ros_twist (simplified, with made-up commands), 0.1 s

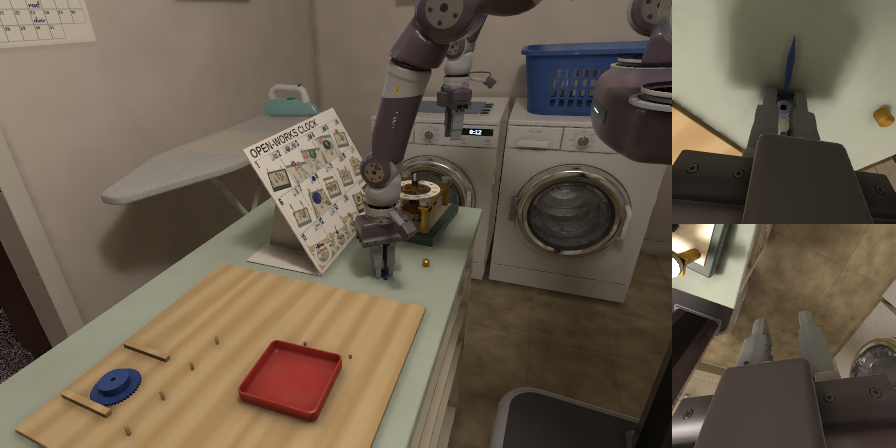R 454 -279 183, 0 0 -100, 59 -81 0, 29. L 477 187 14, 0 0 -100, -75 -67 0, 15. Base. Camera 207 851 478, 44 -78 -44, -89 -46 -6

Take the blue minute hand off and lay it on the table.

right_twist: {linear: {x: 0.000, y: 0.000, z: 0.000}, angular: {x: 0.00, y: 0.00, z: 0.00}}
right_gripper: {position: 0.029}
left_twist: {linear: {x: 0.003, y: -0.001, z: 0.000}, angular: {x: 0.00, y: 0.00, z: 0.00}}
left_gripper: {position: 0.027}
cmd_vel: {linear: {x: 0.000, y: 0.000}, angular: {z: 0.00}}
